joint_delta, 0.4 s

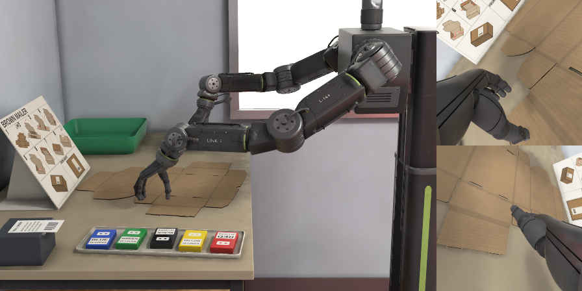R joints 53 44 -53 76 73 -73 -33, 577 -273 882, -13 -22 -97, 58 78 -25, 24, tips 47 87 63, 22 119 83, 3 128 86, -15 122 82, -34 103 72. L joints 53 19 -39 49 43 -56 -3, 691 209 841, -6 1 -100, -96 27 6, 63, tips 13 -2 104, 18 -77 105, 3 -77 105, -10 -78 102, -23 -76 91. Torso joints 747. Base. Camera 437 1910 1425, 4 -97 -25, -100 -4 -2

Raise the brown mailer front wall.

R601430391258610487235501t500500500i500502497m500499501r500499500l500500501 L494497499494495517499501t500500500m500500500r500500500l499497499 T501 B500500500
